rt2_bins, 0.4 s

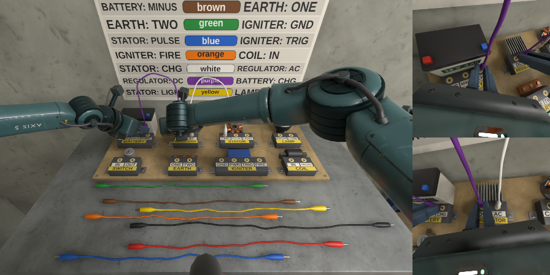R 627 85 69, 70 13 -71, 18 -98 0, 10. L 630 208 69, 61 -35 -71, -50 -87 0, 10. Base. Head 0 40. Camera 114 0 468, 76 0 -64, 0 -100 0

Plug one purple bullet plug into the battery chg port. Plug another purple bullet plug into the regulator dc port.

0 128 128 126 128 128 128 255 128 127 126 128 128 128 255 128 128 128 128 128
